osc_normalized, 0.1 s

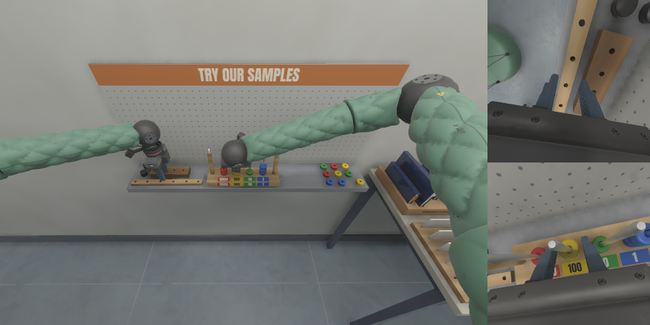R 737 25 80, 57 0 -82, 0 -100 0, 41. L 705 328 60, 0 -1 -100, 100 0 0, 34. Base. Head 0 44. Camera 147 3 670, 72 -1 -70, -1 -100 0

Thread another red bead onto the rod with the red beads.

[-0.031, -0.001, 0.017, 0.000, 0.000, 0.000, 0.26, 0.000, 0.000, 0.000, 0.000, 0.000, 0.000, 0.38, 0.000, 0.000, 0.000, 0.000, 0.000]
